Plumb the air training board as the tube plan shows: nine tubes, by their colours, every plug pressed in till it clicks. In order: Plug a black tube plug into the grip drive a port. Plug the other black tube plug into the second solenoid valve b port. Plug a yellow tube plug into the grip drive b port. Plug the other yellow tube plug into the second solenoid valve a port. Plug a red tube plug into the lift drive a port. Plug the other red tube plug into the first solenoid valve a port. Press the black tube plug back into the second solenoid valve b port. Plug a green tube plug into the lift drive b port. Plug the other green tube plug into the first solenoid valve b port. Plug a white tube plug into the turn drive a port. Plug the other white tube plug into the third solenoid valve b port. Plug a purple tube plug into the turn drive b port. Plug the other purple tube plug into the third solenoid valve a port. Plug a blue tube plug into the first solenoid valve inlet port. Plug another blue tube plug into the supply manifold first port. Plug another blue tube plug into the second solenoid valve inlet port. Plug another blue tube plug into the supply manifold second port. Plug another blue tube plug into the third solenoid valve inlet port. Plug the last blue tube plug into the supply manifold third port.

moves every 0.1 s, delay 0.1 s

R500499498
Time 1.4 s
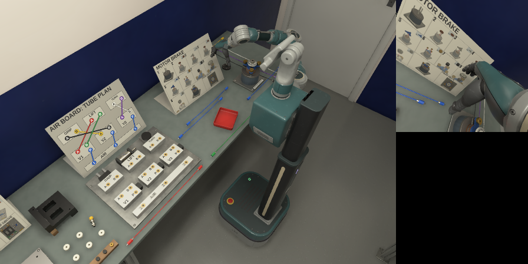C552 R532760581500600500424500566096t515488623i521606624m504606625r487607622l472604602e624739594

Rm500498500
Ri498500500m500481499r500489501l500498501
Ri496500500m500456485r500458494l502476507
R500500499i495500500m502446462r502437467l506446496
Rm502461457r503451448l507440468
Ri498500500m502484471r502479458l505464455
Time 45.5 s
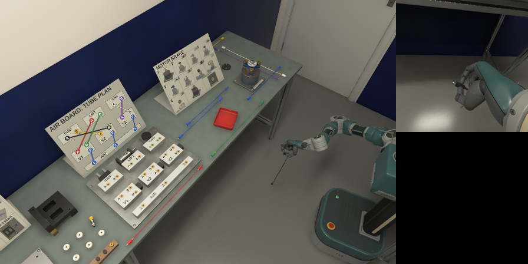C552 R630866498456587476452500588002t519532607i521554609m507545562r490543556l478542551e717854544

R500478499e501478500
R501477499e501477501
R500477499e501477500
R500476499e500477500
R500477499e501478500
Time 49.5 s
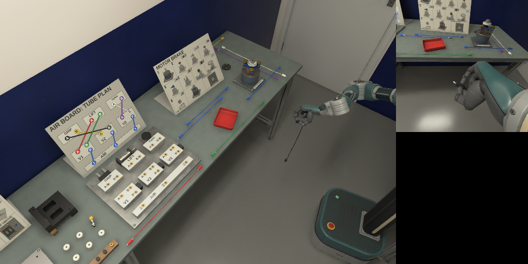C552 R629794498456587476452500588002t520532607i519554609m507545562r490543556l478542551e717781544

hold
R500499499
hold
hold
hold
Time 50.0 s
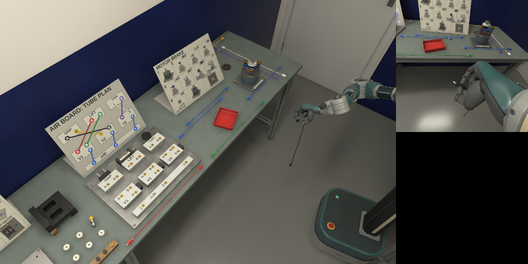C552 R629793499456587476452500588002t520532607i519554609m507545562r490543556l478542551e718778544

hold
R501492494504497500500
R501485490508493500500
R502478486511489499500
R502475484513487499500
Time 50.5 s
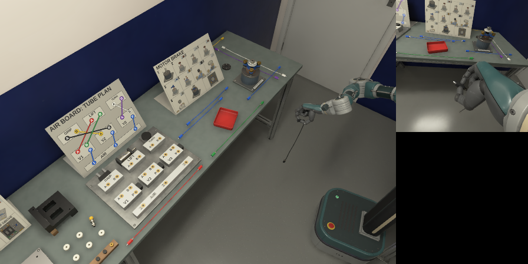C552 R630789496458588479446494584002t520532607i519554609m507545562r490543556l478542551e716777544

R502473482514486499500
R502473481514486499500e483478500
R502473482514486499500e484476500
R502473482514486499500e485476499
R503473482514486499500
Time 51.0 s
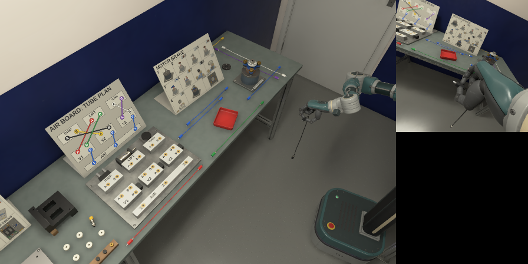C552 R631776488463593492427476564002t520532607i519554609m507545562r490543556l478542551e707766544

R503473481514486499500
R502473482514486499500
R502473481513486499500
R503473482513486499500
R503473481514486499500
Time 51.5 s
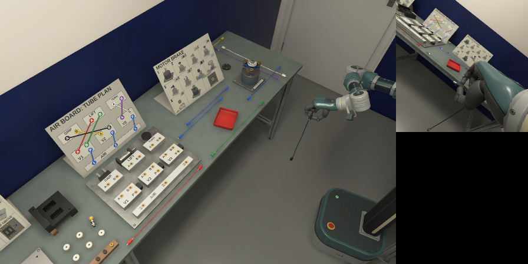C552 R632762480465593506414465537002t520532607i519554609m507545562r490543556l478542551e699754541

R503474482514486500500e490472496
R503474482514486500500t498503498i503489492
R503474482514486499500
R503473482514487499500
R503474481514486499500
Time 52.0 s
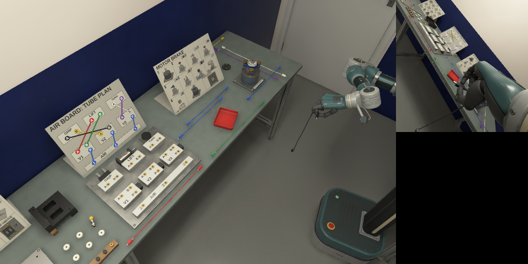C552 R633749472463590521408461504002t520532608i519554609m507545562r490543556l478542551e694741538

R503474482514486499500
R503474482514486499500
R504474482514486499500
R504474482513486499500
R503474482513486500500
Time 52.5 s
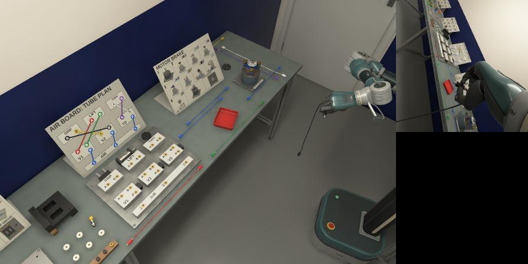C552 R634735464457584533410466472002t520532608i519554609m507545562r490543556l478542551e690727533

R503474482514486500500
R504474482514486499500e500473491
R504474482514486499500
R504475483514486500500
R504475483514486500500
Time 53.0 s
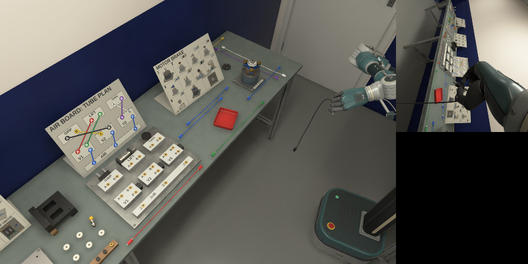C552 R636722456449575542421478443002t520532608i519554609m507545562r490543556l478542551e689714528

R503475483513486499500
R504475483513487499500
R504476484513487499500t498504497i503488492
R503480486511489500500t498503497i503489492
R502486490508492500500
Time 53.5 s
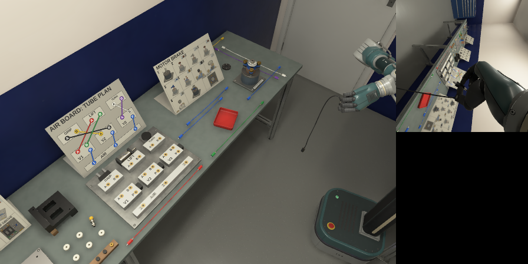C552 R637709448439565545437495422002t520532608i519554609m507545562r490543556l478542551e689704522

R501492494505496500500
R501496497502498500500t498503498
R501499498
hold
hold
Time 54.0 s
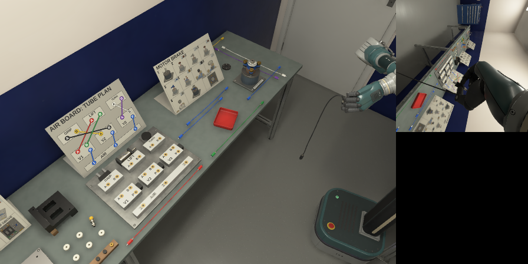C552 R637706446437563545442500419002t519532608i519554608m507545562r490543556l478542551e690701520

hold
hold
hold
R502500498
hold
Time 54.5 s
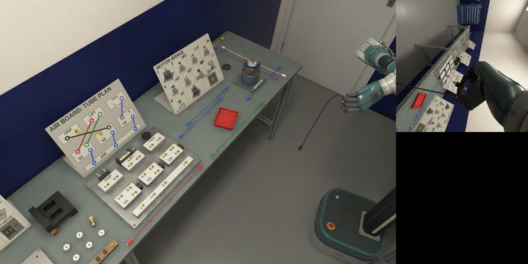C552 R637706446437563545442500419002t519532608i519554608m507545562r490543556l478542551e690701520

hold
hold
hold
B502501501
B507505502
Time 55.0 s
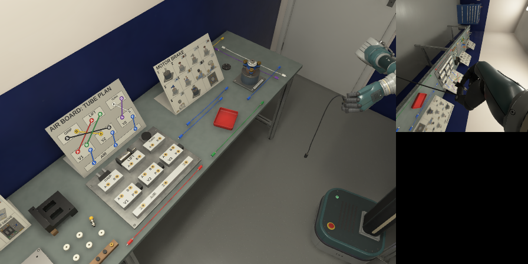C552 R637706446437563545442500419002t519532608i519554608m507545562r490543556l478542551e690701520

R500500498 B512510504
B518515505
B523519507
B528524509
B532528511
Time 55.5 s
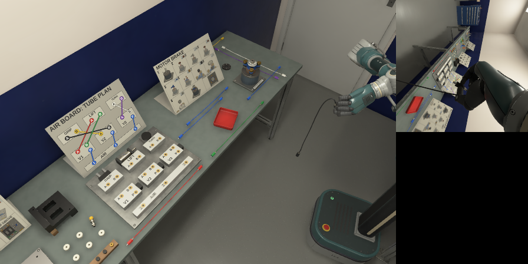C552 R627706441436563544443500418002t519532608i519554608m507545562r490543556l478542551e680701517

B536531512
B540534512
B543537513
B547540515
B550543517
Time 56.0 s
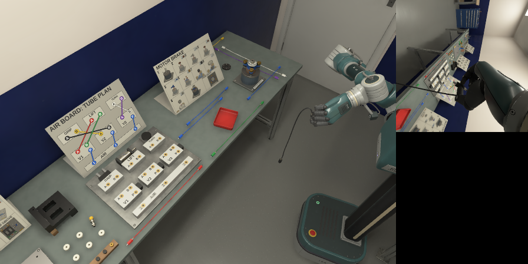C552 R601706429434563541447500415002t519532608i519554608m507545562r490543556l478542551e652701507

B553546517
B554547517
B556548518
B557549518
B558550518
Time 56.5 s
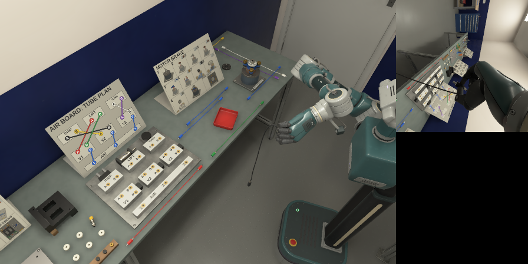C552 R566706409431563537452500412002t519532608i519554608m507545562r490543556l478542551e613701491

B557550518
B557550519
B556549518
B555548518
B553546517
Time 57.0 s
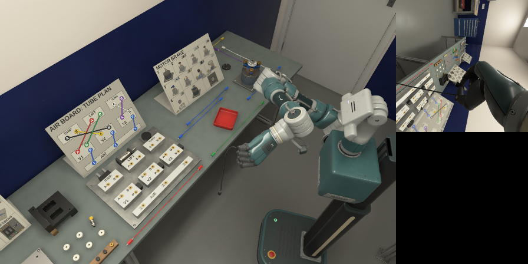C552 R531706385429563532458500409002t519532608i519554608m507545562r490543556l478542551e572701470

B551544516
B549542515
B546539515
B542536514
B538532512
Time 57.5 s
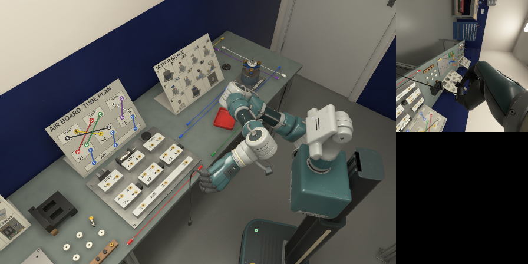C552 R502706363428563528463500407002t519532608i519554608m507545562r490543556l478542551e537701450

B533529510
B529525509
B525521508
B520517507
B515513505
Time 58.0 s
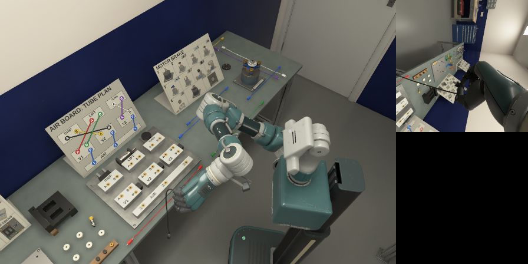C552 R485706349427563526467500406002t519532608i519554608m507545562r490543556l478542551e516701436

B509508503
R502499500
hold
hold
hold
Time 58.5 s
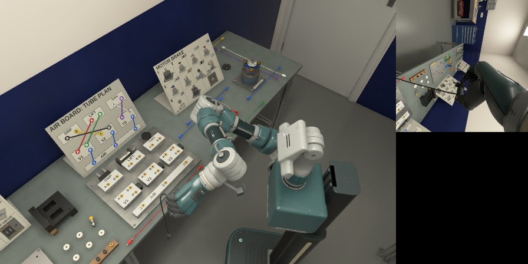C552 R482706346426563525467500405002t519532608i519554608m507545562r490543556l478542551e510701432

hold
hold
hold
hold
R501513499500499501500
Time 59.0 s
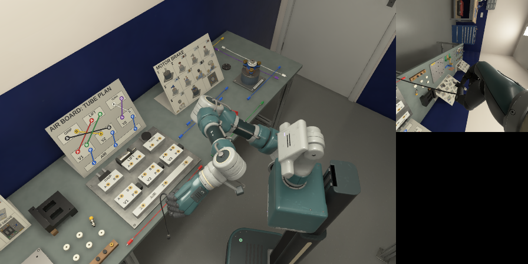C552 R481706346426563525467500405002t519532608i519554608m507545562r490543556l478542551e510701432

R501529500500498501500
R500544500501497501500
R500550500501497501500
R501554500501496501500
R502555501500496501500
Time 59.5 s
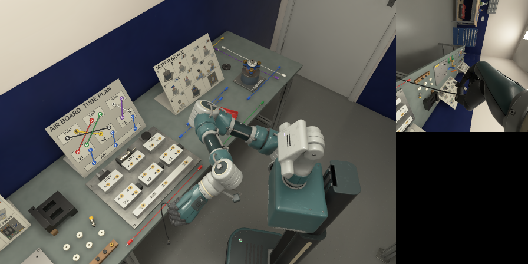C552 R481724346424561522471500404002t519532608i519554608m507545562r490543556l478542551e507710436

R501556501500496502500
R499556501501496502500
R497555503501496501500e500535514
R494554506501496501500e503535518
R489552510500496501500e507534522
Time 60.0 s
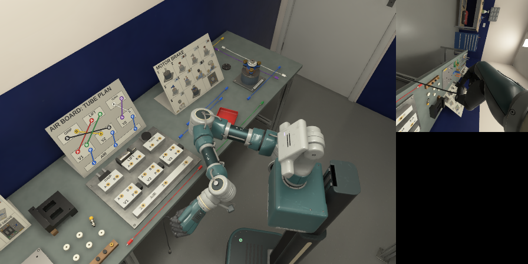C552 R480753348421559517478500402002t519532608i519554608m507545562r490543556l478542551e505729442

R483550514500497501500e511535527
R476544520501497501500e515531530
R472538524t497504496e517522531
R467532528500498501500e519515532
R463524530t497503497i502490493e518508528
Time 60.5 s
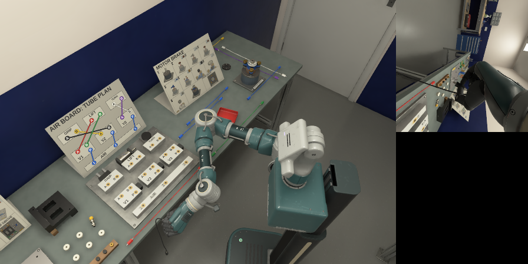C552 R468776357420558514483500401002t519532607i519554608m507545562r490543556l478542551e511745455

R460517532500499501500t498504497i503489492
R459512533t498503498i502490493
R458508533
R458505533
R458504534
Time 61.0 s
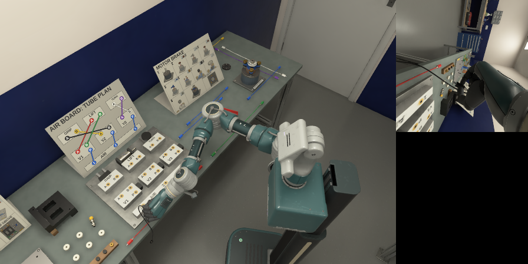C552 R447784375419557513485500401002t518532608i519554609m507545562r490543556l478542551e519746467

R458505534
R458505534e500482502
R459505533
R459505532
R460505531500499500500t499503497
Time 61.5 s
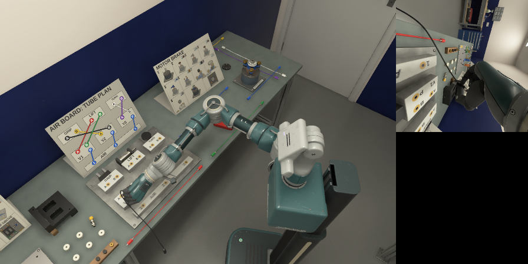C552 R424787393419558512485500401002t518532608i519554609m507545562r490543556l478542551e520739469

R463504528t499504497i502489492
R467502525t499506496i503488491
R469502525t499504497i502489492e481462457
R466503529501501501500t499506496i502487491e482486460
R469512528t499503497i503489492e483510468
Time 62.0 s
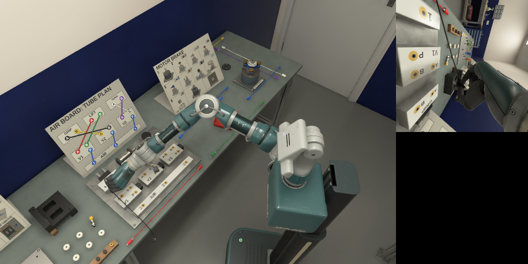C552 R405789407419557512485500401002t519532607i519554609m507545562r490543556l478542551e512719455

R476516520i502490493e486523479
R486519511e491528490
R495513504e495520496
R500504500e498510499
hold
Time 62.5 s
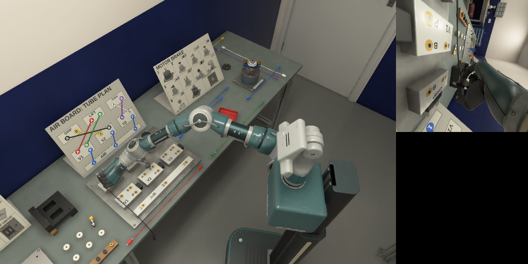C552 R395797416419557512485500401002t519532607i521554609m507545562r490543556l478542551e507726446

hold
hold
hold
hold
hold
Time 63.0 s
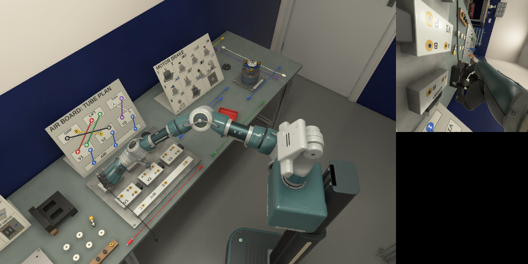C552 R395797416419557513485500401002t519532607i521554609m507545562r490543556l478542551e507727446

hold
hold
R502499499
hold
hold
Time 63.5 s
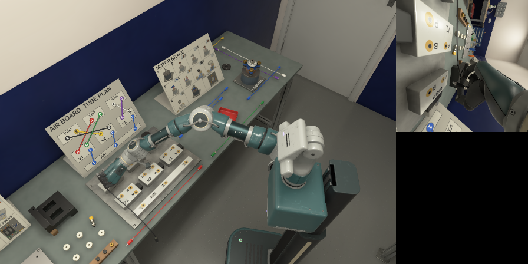C552 R396797416419557513485500401002t519532607i521554609m507545562r490543556l478542551e507726446

hold
R499506499498500500500
R496512499495500500500t500503497e497524497
R495516499495500499500e497528495
R496514500496500499500
R499510499t499506496i500489494
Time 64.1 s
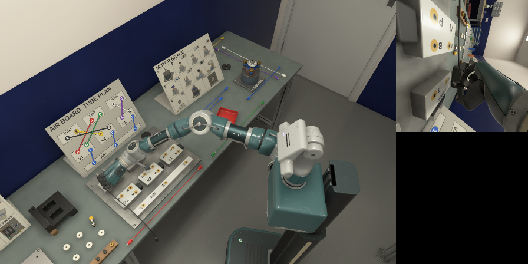C552 R394801416419558510485495401002t519532607i521554609m507545562r490543556l478542551e506733446

R501507499
R501505499500500501500
R502504499e501511501
R504502499e502508505
R506501499t500508495i500487492e504504507
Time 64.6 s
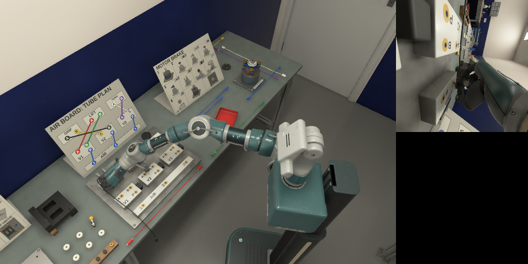C552 R393805415419558508485493401002t518532608i521554610m507545562r490543556l478542551e506738445

R507500498t501510494i501485491e503503507
R508500498t501512493i501484489
R508500498t501514491i503482487
R508500497t502515491i504481486
R509501497t502516490i504480485
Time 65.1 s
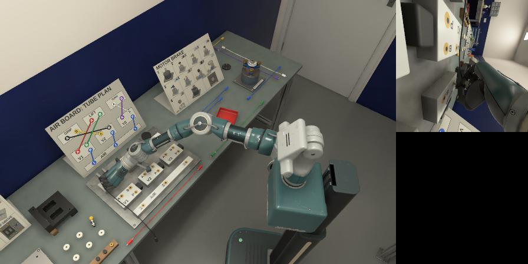C552 R395804415419558508485493401002t517533608i519554610m507545562r490543556l478542551e508738449

R509501497
R508502498
R506503499
hold
hold
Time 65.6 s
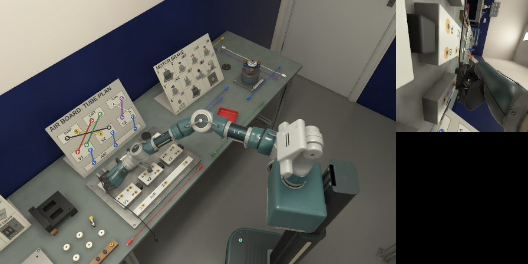C552 R396804415419558508485493401002t515533608i518554611m507545562r490543556l478542551e509738452

hold
hold
hold
hold
R504503499498500499500t505518488i505479483
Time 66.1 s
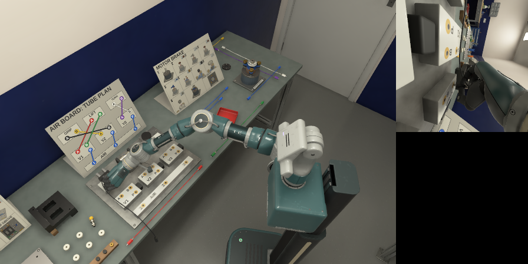C552 R397804415419558508485493401002t515533608i518554611m507545562r490543556l478542551e509738452

R505503500496500500500t505519486i505477481
R505505500t505520486
R505507500498500499500i506477481
R505509500
R505511500498500499500
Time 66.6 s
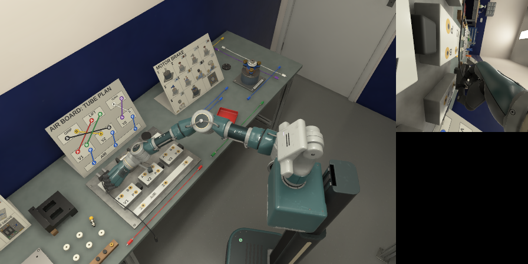C552 R397804415418557506485488402002t515533608i518554611m507545562r490543556l478542551e509740452

R505512499
R505513500499500499500
R505513499
R505514499
R504511499
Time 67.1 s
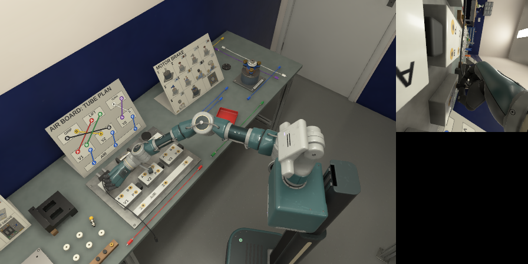C552 R397807415418557504485486402001t514533608i518554611m507545562r490543556l478542551e509743452

R504510500
R504507500
R504504500
hold
hold
